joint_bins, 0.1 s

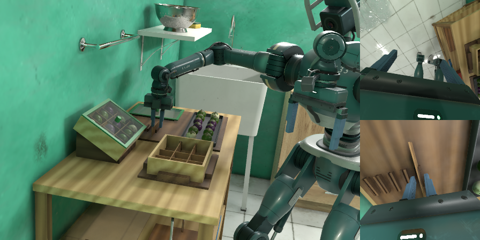R joints 99 91 -114 91 -90 75 -42, 352 -560 797, 0 0 -100, -67 75 0, 22. L joints 111 45 -92 92 -75 101 -131, 476 223 1030, 0 0 -100, 0 -100 0, 110. Torso joints 316. Base. Camera 1286 724 1318, -61 -74 -30, -79 61 9

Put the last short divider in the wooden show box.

128 128 128 128 128 128 126 0 128 128 128 128 128 128 128 255 128 128 128 128
